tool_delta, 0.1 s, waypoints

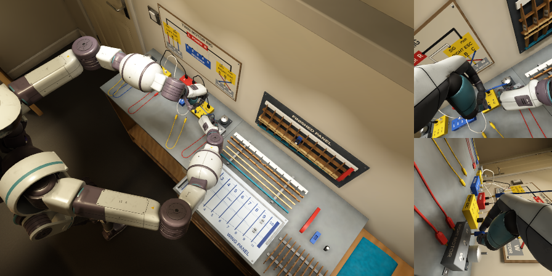R 27 1361 761, 41 65 63, -70 -21 68, 0, tips 21 43 153, 25 70 155, 9 56 78. L -50 1178 747, 0 100 0, -70 0 -72, 0, tips 24 -50 134, 28 -65 135, 9 -56 79. Base. Camera 1421, -1 90 43, 100 1 0

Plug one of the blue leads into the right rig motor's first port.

R506498505499499499500t502511497i501491497m500500500 L500500500499499500500t502486492i503512493m500500500 B500500500
